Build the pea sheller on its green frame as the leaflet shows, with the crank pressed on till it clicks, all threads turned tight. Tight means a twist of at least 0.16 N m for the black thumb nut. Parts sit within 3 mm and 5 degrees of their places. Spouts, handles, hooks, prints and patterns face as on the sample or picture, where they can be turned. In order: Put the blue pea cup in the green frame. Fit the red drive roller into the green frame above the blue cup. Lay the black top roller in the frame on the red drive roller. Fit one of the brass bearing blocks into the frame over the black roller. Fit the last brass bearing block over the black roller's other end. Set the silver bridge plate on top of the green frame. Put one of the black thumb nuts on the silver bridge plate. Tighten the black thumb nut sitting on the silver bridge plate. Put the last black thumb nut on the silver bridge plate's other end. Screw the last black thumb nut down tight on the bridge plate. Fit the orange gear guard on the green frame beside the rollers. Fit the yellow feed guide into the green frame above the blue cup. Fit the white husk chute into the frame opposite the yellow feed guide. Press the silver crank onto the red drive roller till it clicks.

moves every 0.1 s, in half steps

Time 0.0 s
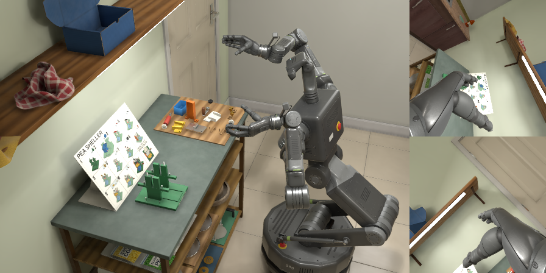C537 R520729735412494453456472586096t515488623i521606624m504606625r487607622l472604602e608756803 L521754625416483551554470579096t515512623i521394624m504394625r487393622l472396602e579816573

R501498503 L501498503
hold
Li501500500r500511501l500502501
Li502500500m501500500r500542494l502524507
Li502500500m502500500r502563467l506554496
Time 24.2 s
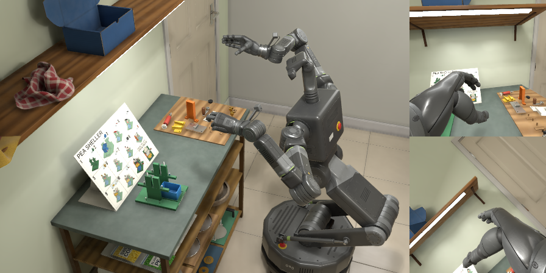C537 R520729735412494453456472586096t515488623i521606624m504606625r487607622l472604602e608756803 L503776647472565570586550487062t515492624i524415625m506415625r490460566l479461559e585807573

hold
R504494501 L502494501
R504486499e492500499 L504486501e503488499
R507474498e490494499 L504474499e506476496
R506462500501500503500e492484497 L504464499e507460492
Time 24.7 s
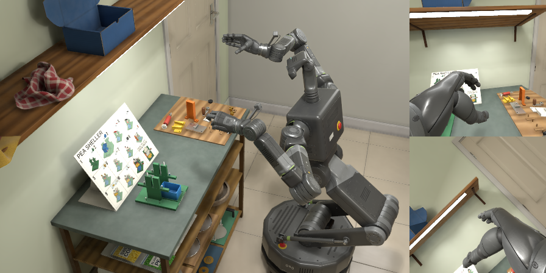C537 R521726735412494453456472585096t515488623i521606624m504606625r487607622l472604602e607756803 L503774647472565570586550487062t515492624i524415625m506415625r490460566l479461559e586804572

R506452500e497474497 L504454499e506452489
R506446500e498468493 L504446501502500501500e501444490
R504446501e498466493 L504444501e499444489
R501446503e501462492 L501444503e499442489
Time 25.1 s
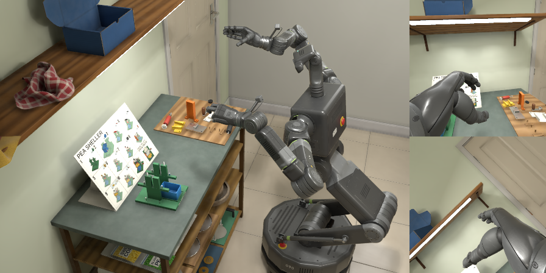C537 R522716734412493453456471585096t515488623i521606624m504606625r487607622l472604602e608750802 L504764646472565571586550488062t515492624i524415625m506415625r490460566l479461559e586794570

R499450504e503460492 L499448502e503440491
R501450503e504460493 L499450502e503440491
R501452504e504460493 L501450503e503442491
R501450503e504458493 L501448504e503442492
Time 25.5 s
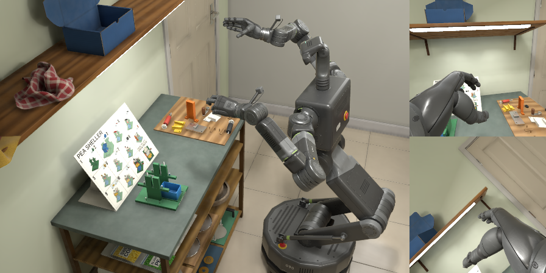C537 R522706734412493453456471585096t515488623i521606624m504606625r487607622l472604602e609742801 L504754646472565571586550488062t515492624i524415625m506415625r490460566l479461559e586782568

R499452504e503460492 L499450504e503442492
R499452504e503462492 L499450504e502444494
R498458506e502466494 L499458502e502450494
R499460504e502464494 L499456504e502450494
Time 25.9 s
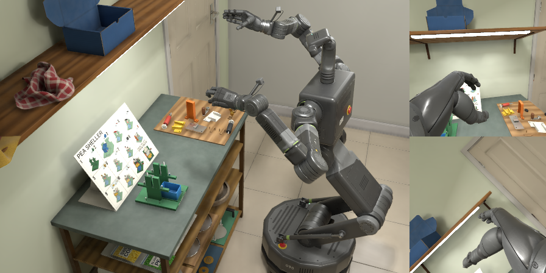C537 R522697735412494453456471585096t515488623i521606624m504606625r487607622l472604602e609734800 L504745646472565571586550488062t515492624i524415625m506415625r490460566l479461559e586771567

R499456504e500462494 L499454504e502448494
R499454504e500460494 L499452504e501444496
R498454506498500499500e499462496 L499454504498500499500e502446494
R498454506e499460496 L499454504e501444496
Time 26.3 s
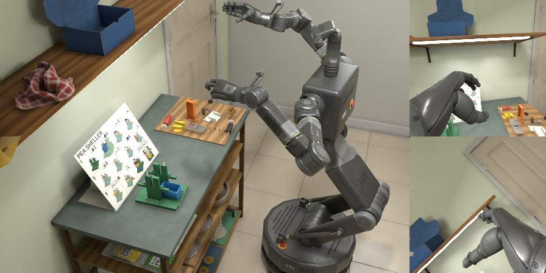C537 R521688735412493453456472585096t515488623i521606624m504606625r487607622l472604602e610727799 L504736646472565571586550488062t515492624i524415625m506415625r490460566l479461559e587761566

R496452505e497460495 L498450506e501442496
R496450505e497460495 L498448506e503442497
R498454506e496464494 L499452504e503446497
R498458506e495466496 L499456504e505450497
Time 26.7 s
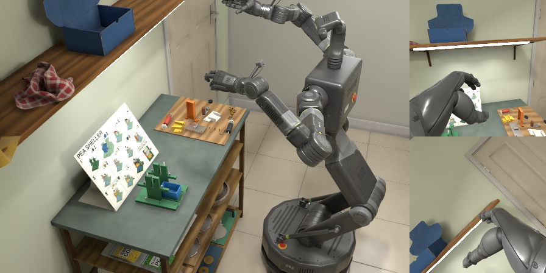C537 R521679735412493453456472585096t515488623i521606624m504606625r487607622l472604602e610719799 L504726647472565571586550487062t515492624i524415625m506415625r490460566l479461559e587750566

R498460506e492468497 L499460504e507448498
R499466504e492470499 L499466504e511446498
R499476504e490482499 L499474504e511458498
R499490504501500498500e491496497
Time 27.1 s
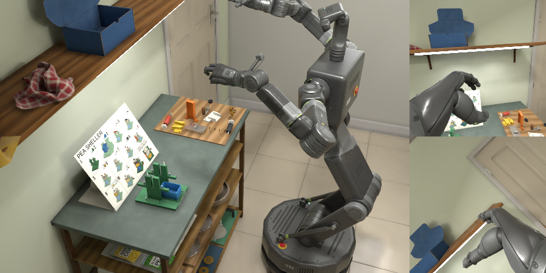C537 R521672735412493453456472585096t515488623i521606624m504606625r487607622l472604602e609714799 L503720647472565571586550487062t515492624i524415625m506415625r490460566l479461559e589740565

hold
L501496503
hold
hold
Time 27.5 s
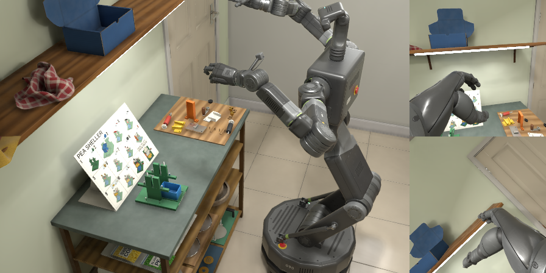C537 R520672735412494453456472585096t515488623i521606624m504606625r487607622l472604602e608715799 L503719647472565571586550488062t515492624i524415625m506415625r490460566l479461559e589739565

hold
B500501501
B500507504
B501516509
B502527515
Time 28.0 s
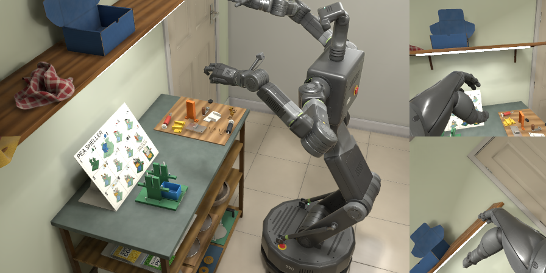C537 R519672733413494452455472585096t515488623i521606624m504606625r487607622l472604602e605714796 L503719644471565570586550488062t515492624i524415625m506415625r490460566l479461559e588739562

R493498489500500500500 B503537520
L492502491501500498500 B502545525
L496500494 B502551529
B502554531
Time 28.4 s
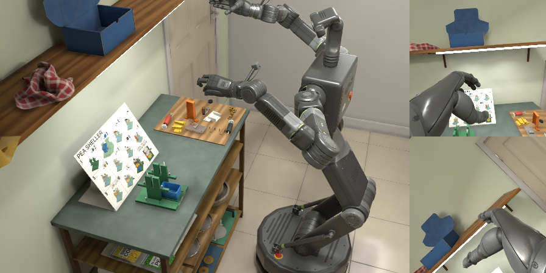C537 R506672710416494446449472582096t515488623i521606624m504606625r487607622l472604602e588714779 L496719620467565568587550494062t515492624i524415625m506415625r490460566l479461559e588739545

B503556531
B503555530
B503552529
B502548527
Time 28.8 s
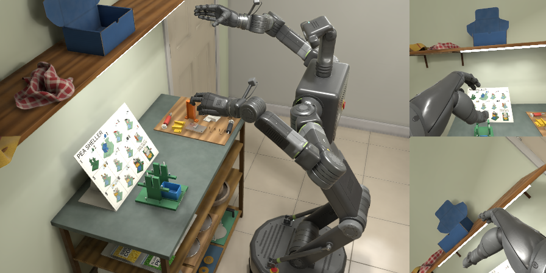C537 R492672679421494439443472577096t515488623i521606624m504606625r487607622l472604602e568714757 L490719589461565565587550502062t515492624i524415625m506415625r490460566l479461559e588739523

B502541523
B502533519
B502523513
B501513507
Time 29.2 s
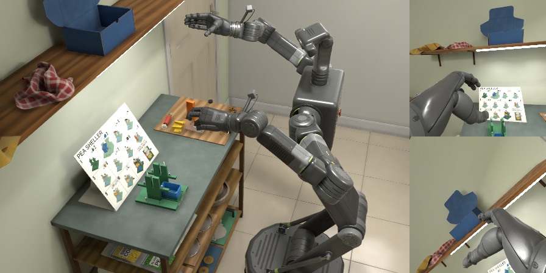C537 R485672659425494434438472573096t515488623i521606624m504606625r487607622l472604602e556715742 L488719569457565563587550507062t515492624i524415625m506415625r490460566l479461559e589739509

B501506503
B503509506
B506519512
B509530518
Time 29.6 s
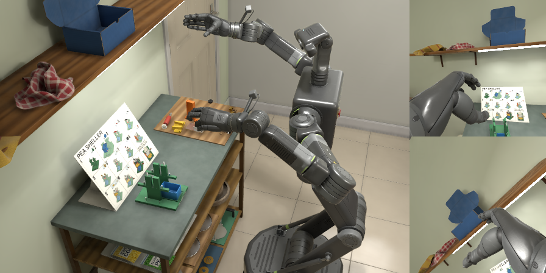C537 R484671657426493433437473573096t515488623i521606624m504606625r487607622l472604602e552715737 L488718566456566561586550508062t515492624i524415625m506415625r490460566l479461559e589739505

B511540523
B513548527
R494500494 B515553530
B516554531
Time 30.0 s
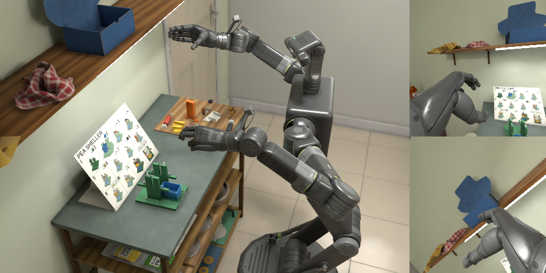C537 R471672628431494428431472567096t515488623i521606624m504606625r487607622l472604602e534714716 L482719539452565558585550515062t515492624i524415625m506415625r490460566l479461559e589739489

B516555532
B515553532
B513549529
B512545526
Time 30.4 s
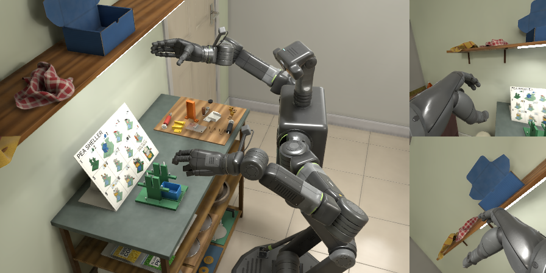C537 R460672602437494422426472562096t515488623i521606624m504606625r487607622l472604602e515715691 L479719513447565554584550522062t515492624i524415625m506415625r490460566l479461559e590739469

B510536521
B508527516
B505516509
hold
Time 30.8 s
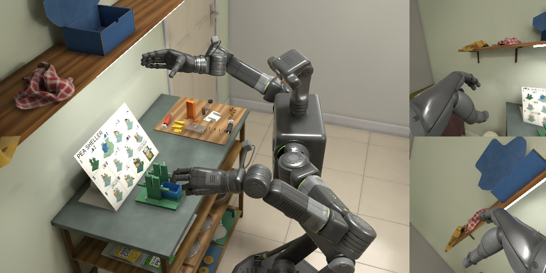C537 R455672580442494419423472557096t515488623i521606624m504606625r487607622l472604602e506715677 L478720494444565551583549527062t515492624i524415625m506415625r490460566l479461559e591739458

hold
hold
hold
hold
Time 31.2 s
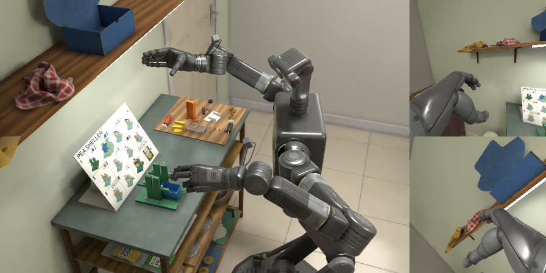C537 R455672583442494419423472558096t515488623i521606624m504606625r487607622l472604602e506715677 L479719495444566551583550526062t515492624i524415625m506415625r490460566l479461559e591739458

hold
hold
hold
hold
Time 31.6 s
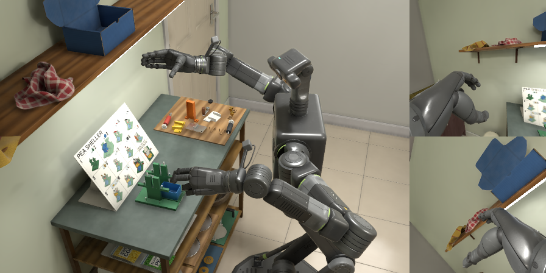C537 R455672580442494419423472557096t515488623i521606624m504606625r487607622l472604602e505714676 L478719493444565551583550527062t515492624i524415625m506415625r490460566l479461559e591739458

hold
hold
hold
Rr500497501
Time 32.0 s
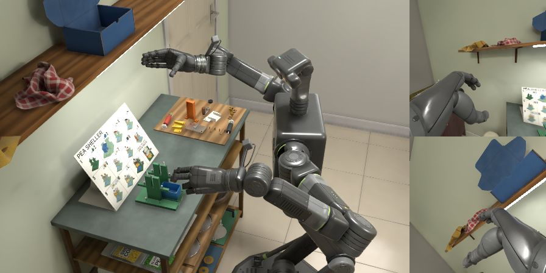C537 R455672581442494419423472557096t515488623i521606624m504606625r487607622l472604602e505714676 L479719494444565551583550527062t515492624i524415625m506415625r490460566l479461559e591739458

Ri501500500m501500500r500476499l501488505
Ri502500500m502500500r501442481l504457504
Ri502500500r502441455l507438480
Rr503463450l506451456
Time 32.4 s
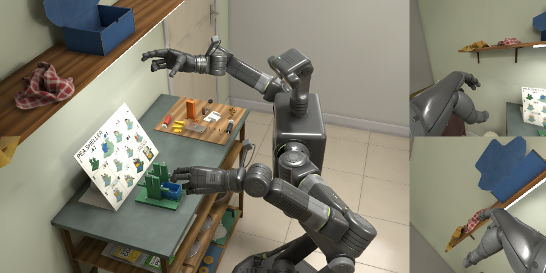C537 R455672581442494419423472557096t515488623i523605624m505606625r488561612l474573609e505714676 L479719494444565551583550527062t515492624i524415625m506415625r490460566l479461559e591739458

Rr501490468l503479457
Rr501499489l500498479
Rl500500495
R500496506t500503501i500493501m500496500r500501496l500501496
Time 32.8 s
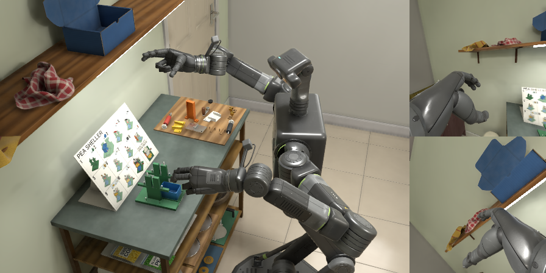C537 R455672581442494419423472557096t515488623i523606624m506606625r490539570l478538563e505714676 L479719494444565551583550527062t515492624i524415625m506415625r490460566l479461559e591739458

R504488514t500509501i500488501m500491500
R506482527t500511501i501486500m500488500
R506484551t500511500i501488500m500488500r500500499
R504492577t500511500i500488500m500488500
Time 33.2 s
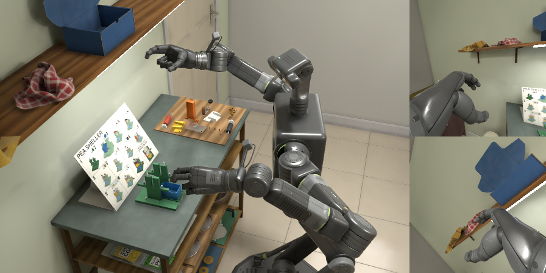C537 R456669585442494419423472557077t515499624i524590625m506594625r490540566l478539559e507714680 L479719494444565551583550527062t515492624i524415625m506415625r490460566l479461559e591739458

R502508600503500499500t500513500i500487500m500488500
R498520611508500496500t500514500i500488500m501488500
R493530616516500491500t500512500i500495500m501488500
R490534613523500487500t500508500i500497500m500495500
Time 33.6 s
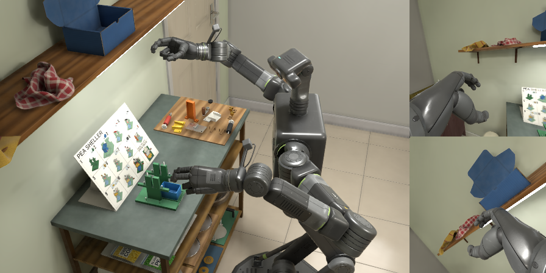C537 R456672603442498419423472557050t515513624i524576625m506580625r490540566l478539559e516720697 L479719494444565551583550527062t515492624i524415625m506415625r490460566l479461559e591739458

R488538610533500484500t500503500m500496500
R488542606539500479500t500499500i500499500m500499500
R486546603541502478500t500508499i499495500m500494499r500500499l501500499
R484550602542502476500t500502500i500499500m500499500r500499500l501500500e561502544
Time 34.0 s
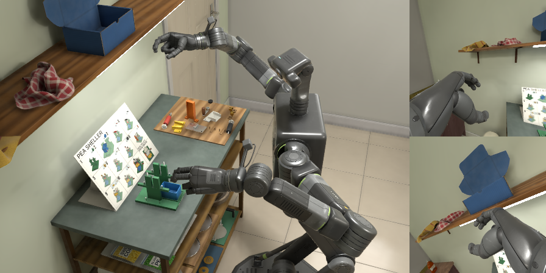C537 R454682626443526422419469549040t515519624i524574625m506574625r490540566l479539559e529722710 L479719494444565551583550527062t515492624i524415625m506415625r490460566l479461559e591739458

R485552601541502478500r500500501
R487554601541500478500r500500501l500500501
R488560597541500478500i500501500
R489560595539500479500t500499500
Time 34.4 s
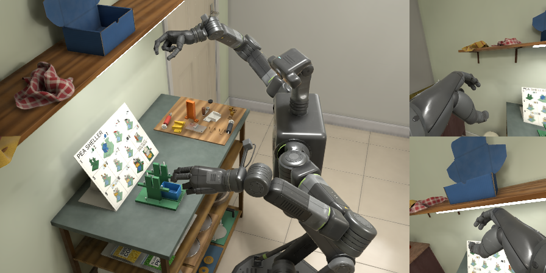C537 R452692644448551432415469542039t515520624i524574625m506574625r490540567l479539560e538724716 L479719494444565551583550527062t515492624i524415625m506415625r490460566l479461559e591739458

R488562593539502479500
R487562595539502479500
R488564593539500479500
R490564594539500479500
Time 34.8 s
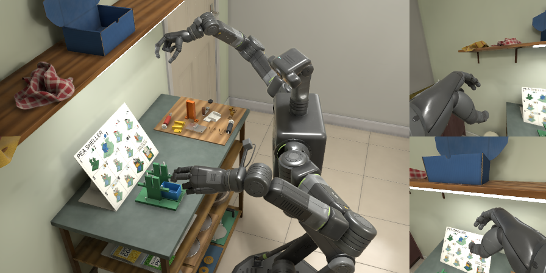C537 R450707665457576451410472534039t515520624i524574625m506574625r490540567l479539560e542727719 L479719494444565551583550527062t515492624i524415625m506415625r490460566l479461559e591739458

R488566593539500479500
R486566590537502479500e509504505
R485570590536502481500e507504504
R483570587536502481500e505506504
